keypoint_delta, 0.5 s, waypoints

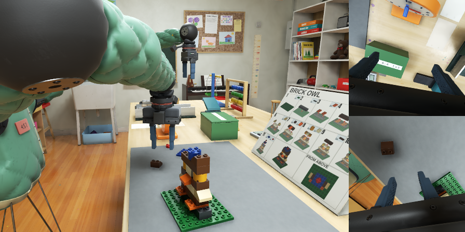R -39 251 702, 0 100 -1, 98 0 -18, 45. L 70 64 1204, 0 100 0, -26 0 97, 110. Camera 358, 0 22 98, 100 1 0

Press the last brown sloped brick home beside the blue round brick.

R471548561503500512498500493 L500500501500501500500500500
